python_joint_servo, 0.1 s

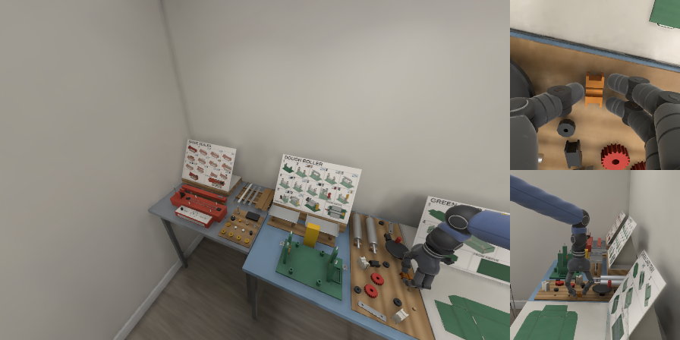R joints 88 53 -112 96 -67 -4 -57, 736 -421 36, 0 0 -100, -99 -16 0, 26, tips 0 -25 176, 15 24 178, -15 25 177. Torso joints 794. Base. Camera 138 28 828, 75 35 -56, 42 -91 -1
arm.servo_j([1.532, 0.933, -1.955, 1.683, -1.162, -0.071, -0.992])
arm.gripper.move(0.026)
arm.move_thumb(0.000, -0.025, 0.176)
arm.move_index(0.015, 0.024, 0.178)
arm.move_middle(-0.015, 0.025, 0.177)
torso.move(0.794)
base.move(0.000, 0.000, 0.000)

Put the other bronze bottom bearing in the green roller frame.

arm.servo_j([1.527, 0.934, -1.955, 1.682, -1.154, -0.076, -0.994])
arm.gripper.move(0.029)
arm.move_thumb(0.000, -0.027, 0.176)
arm.move_index(0.015, 0.026, 0.178)
arm.move_middle(-0.015, 0.025, 0.178)
